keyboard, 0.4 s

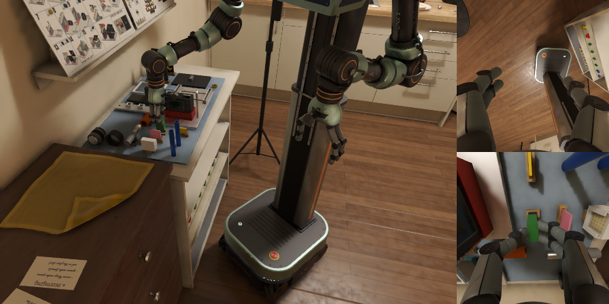R -253 712 1069, -3 100 1, -19 0 -98, 10, tips 0 -14 145, 12 13 147, -12 14 146. L 250 535 684, 0 100 0, -65 0 76, 100, tips 0 60 146, 12 -58 147, -12 -58 147. Base. Camera 789, 2 63 77, 100 -2 0

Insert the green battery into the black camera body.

R> d3 r8 w4 x10
